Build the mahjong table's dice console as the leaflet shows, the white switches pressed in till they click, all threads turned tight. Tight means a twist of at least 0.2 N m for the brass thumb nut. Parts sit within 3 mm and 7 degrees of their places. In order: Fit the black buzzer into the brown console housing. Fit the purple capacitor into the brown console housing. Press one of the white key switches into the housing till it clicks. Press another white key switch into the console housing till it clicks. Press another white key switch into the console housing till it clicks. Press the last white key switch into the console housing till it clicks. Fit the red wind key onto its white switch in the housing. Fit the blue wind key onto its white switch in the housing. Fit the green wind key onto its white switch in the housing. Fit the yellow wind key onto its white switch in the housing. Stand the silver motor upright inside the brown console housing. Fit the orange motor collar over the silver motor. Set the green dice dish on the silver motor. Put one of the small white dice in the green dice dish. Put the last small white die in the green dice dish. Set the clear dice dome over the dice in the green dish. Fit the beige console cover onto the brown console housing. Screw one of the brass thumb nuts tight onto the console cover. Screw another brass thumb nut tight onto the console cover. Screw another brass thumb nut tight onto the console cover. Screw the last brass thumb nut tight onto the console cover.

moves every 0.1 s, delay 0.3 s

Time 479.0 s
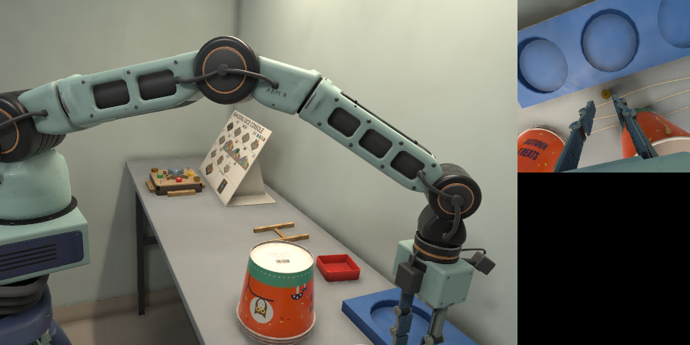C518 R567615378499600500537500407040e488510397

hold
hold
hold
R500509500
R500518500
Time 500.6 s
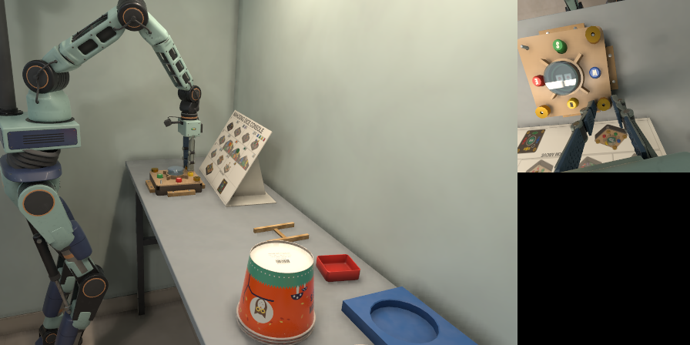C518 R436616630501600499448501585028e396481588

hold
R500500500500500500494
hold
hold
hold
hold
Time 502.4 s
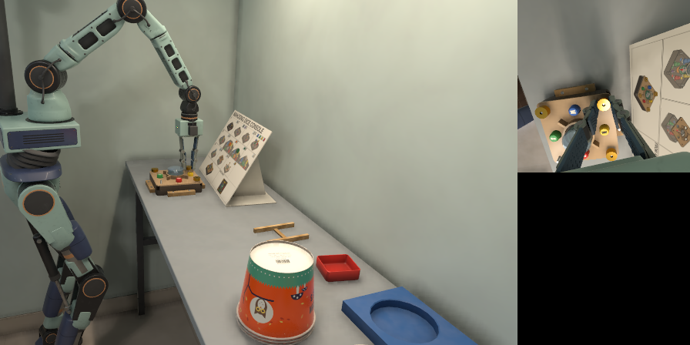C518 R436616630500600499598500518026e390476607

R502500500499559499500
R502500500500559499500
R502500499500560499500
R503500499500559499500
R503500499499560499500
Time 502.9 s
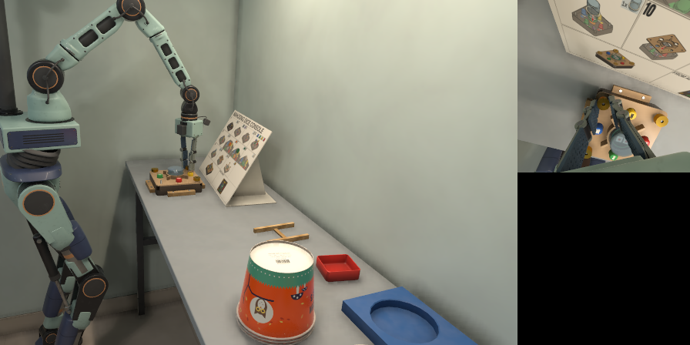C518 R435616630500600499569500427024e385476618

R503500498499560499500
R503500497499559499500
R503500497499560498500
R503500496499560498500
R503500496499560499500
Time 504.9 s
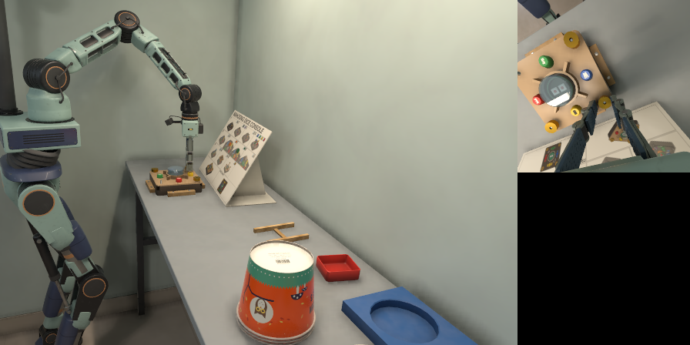C518 R436616630500600500481501598036e371491652

R499500500500453501500
R500500499499443501500
R500500500500440501500
R500500500500439501500
R500500500500440501500
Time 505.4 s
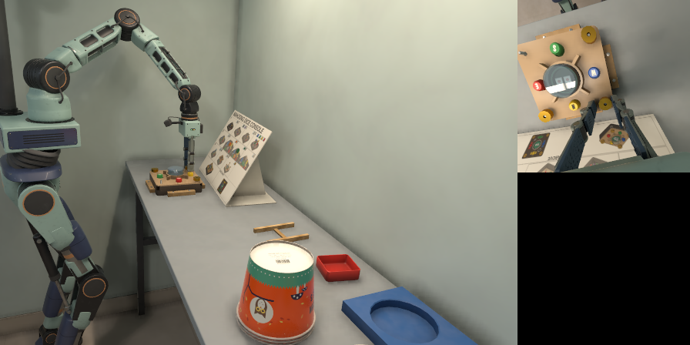C518 R436616630500600499430501572036e373487648

R500500501500441501500e507490483
R500500500500441501500
R500500500500440500500
R500500500500440500500
R499500501500440501500
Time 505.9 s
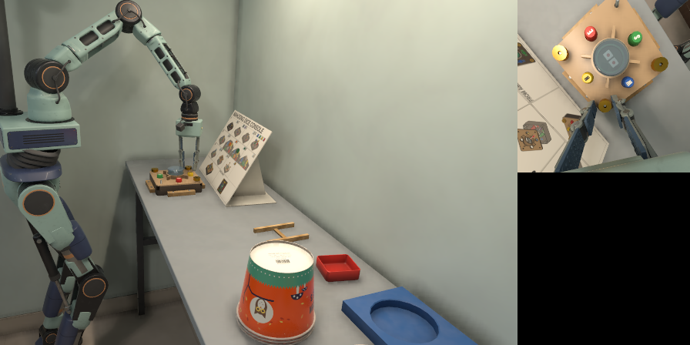C518 R436616630500600499405500468036e377481638

R499500501500440501500
R500500500500440501500
R500500500500441501500
R500499500500440501500
R500499500500440501500
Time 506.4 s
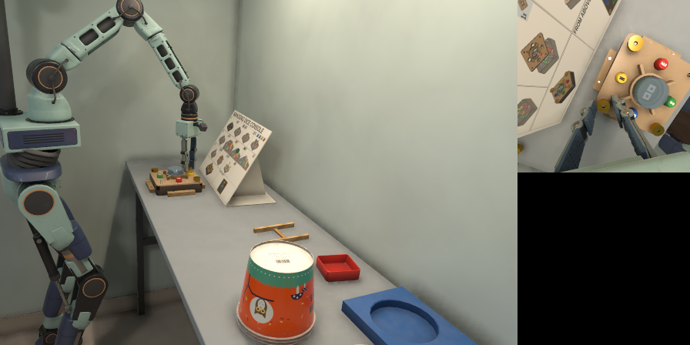C518 R436616630501600499488499401036e382477626

R500500500500441500500
R500501501500441500500
R499500500500441501500
R500500500500441501500
R500500500500440501500e506501481
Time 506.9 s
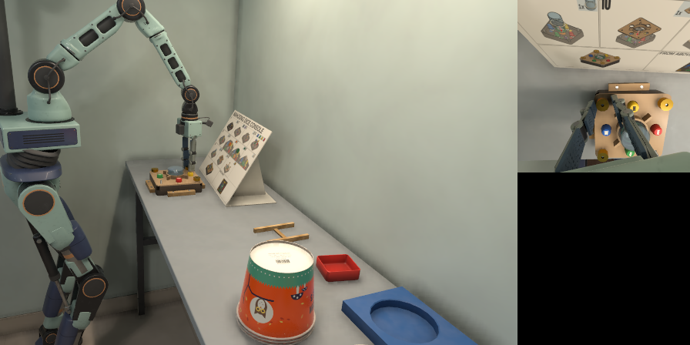C518 R436616630501600499584499446036e387475615

R499500501500441500500
R499500501501441500500
R500500500500440501500
R500500500500441501500
R500500501500441500500
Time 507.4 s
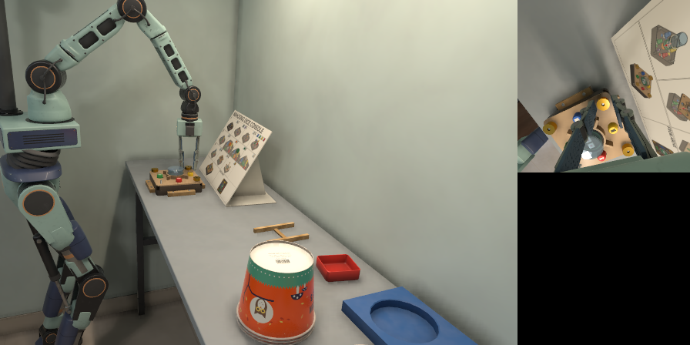C518 R436616630501600499585500552036e391476603

R500500500501440500500
R499500500500442500500
R500500500500452500500
R500500500500462500500
R500500500501473501500
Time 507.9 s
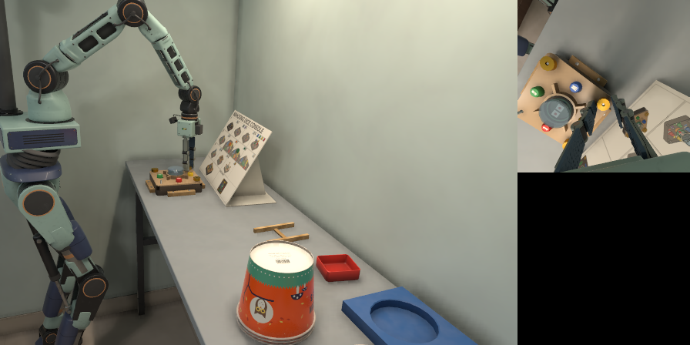C518 R436616630500600499502501600036e395479592

R500500500500483501479
R500500500500491500500
hold
hold
hold
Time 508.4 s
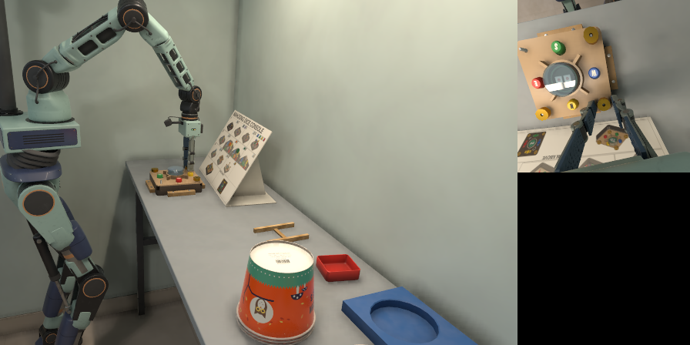C518 R436616630500600499448501585028e397482587

hold
hold
hold
R500500500500524500500
R500500500500548500500e494491520
R500501500500557500500
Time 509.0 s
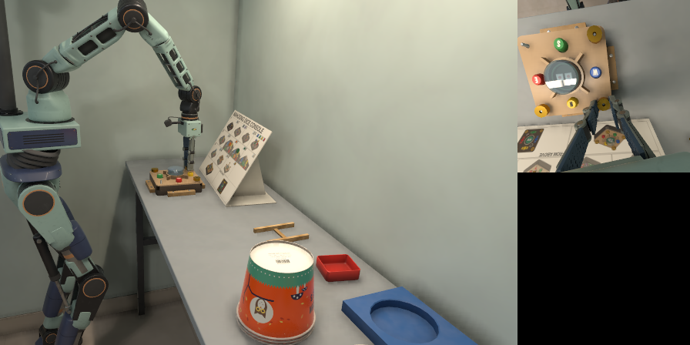C518 R436616630500600499448501585025e397482587

R500501500500557500500
R500501499500557500500
R500501499499558500500
R500501499499558500500
R500501499499558500500
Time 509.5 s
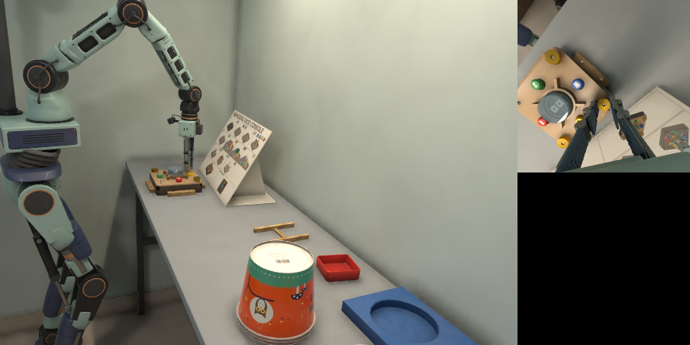C518 R436616630500600500533500594025e393478597

R500501499499557500500
R501501499499558500500
R501501499499558500500
R501501499499557500500
R501501499499558500500
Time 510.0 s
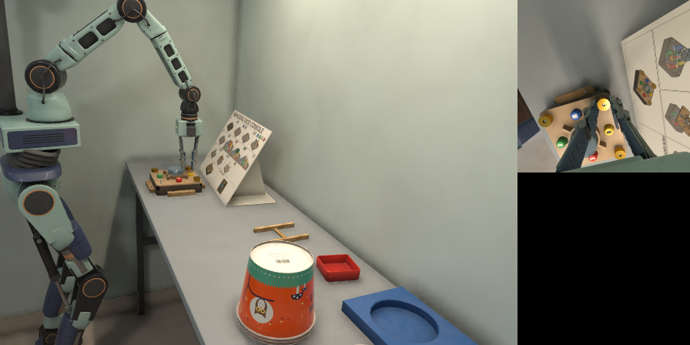C518 R436616630500600500599500515025e389476608

R501501499499557500500
R501501498500557499500
R502501498500557499500
R502501498499558499500
R502501498499558500500
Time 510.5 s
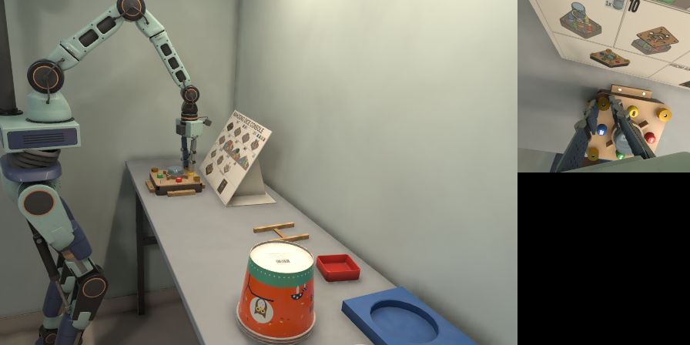C518 R436616631500600500552500414025e385476619

R502501498499557499500
R502501497499557499500
R502501497499558499500
R502501497499557499500e491510525
R502501497499557499500
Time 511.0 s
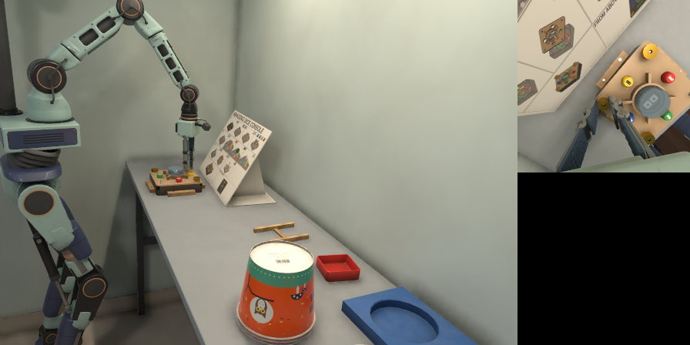C518 R436616631500600500458500409025e381478629

R501501498499556499500
R501501499499547499500
R502501499499537499500
R502501499499527499500
R502501499499520499500
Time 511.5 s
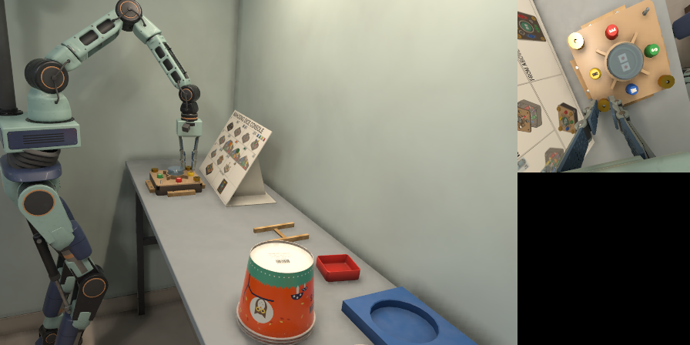C518 R436616631500600500400500490024e376482640

R502501499499516499500
R503501499500515499500
R503501499500515499500
R503500499499516499500
R503500499499516499500
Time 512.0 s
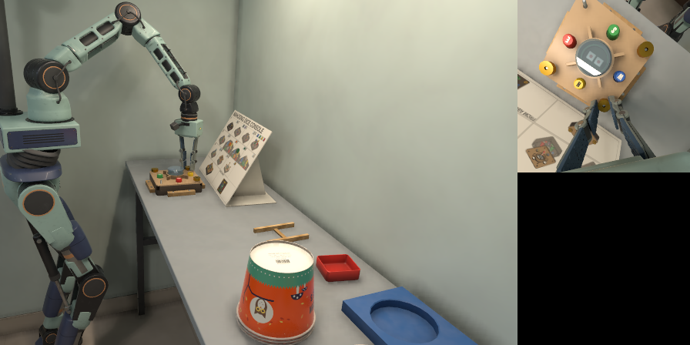C518 R435616631500600500407500537024e374485644

R503500498500516499500
R503500498500516499500
R503500498499516499500
R503500498499515499500
R503500498499515499500
